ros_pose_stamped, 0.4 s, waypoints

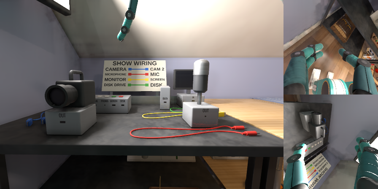R 523 -57 1102, 57 57 -59, 8 68 73, 126, tips 0 -75 146, 12 74 147, -12 74 147. L 238 236 547, 68 -18 -71, 23 -87 44, 40, tips 0 29 145, 12 -28 146, -12 -28 146. Base. Camera 178 -32 938, 93 -35 -12, -35 -94 0
right_pose: {position: {x: 0.5230, y: -0.0565, z: 1.1024}, orientation: {x: 0.155, y: 0.878, z: 0.372, w: 0.260}}
right_gripper: {position: 0.1261}
right_thumb: {thumb_x: 0.0000, thumb_y: -0.0749, thumb_z: 0.1456}
right_index: {index_x: 0.0115, index_y: 0.0737, index_z: 0.1467}
right_middle: {middle_x: -0.0115, middle_y: 0.0737, middle_z: 0.1467}
left_pose: {position: {x: 0.2380, y: 0.2360, z: 0.5471}, orientation: {x: 0.906, y: 0.191, z: 0.337, w: 0.169}}
left_gripper: {position: 0.0400}
left_thumb: {thumb_x: 0.0000, thumb_y: 0.0293, thumb_z: 0.1453}
left_index: {index_x: 0.0115, index_y: -0.0277, index_z: 0.1463}
left_middle: {middle_x: -0.0115, middle_y: -0.0280, middle_z: 0.1465}
base: {forward: 0.0000, left: 0.0000, turn_left: 0.000}

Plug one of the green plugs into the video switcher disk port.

right_pose: {position: {x: 0.4747, y: -0.1018, z: 1.0844}, orientation: {x: 0.326, y: 0.903, z: 0.218, w: 0.175}}
right_index: {index_x: 0.0115, index_y: 0.0736, index_z: 0.1468}
right_middle: {middle_x: -0.0115, middle_y: 0.0736, middle_z: 0.1468}
left_pose: {position: {x: 0.2379, y: 0.2361, z: 0.5470}, orientation: {x: 0.906, y: 0.191, z: 0.337, w: 0.169}}
left_gripper: {position: 0.0398}
left_thumb: {thumb_x: 0.0000, thumb_y: 0.0292, thumb_z: 0.1448}
left_index: {index_x: 0.0115, index_y: -0.0275, index_z: 0.1464}
left_middle: {middle_x: -0.0115, middle_y: -0.0279, middle_z: 0.1469}
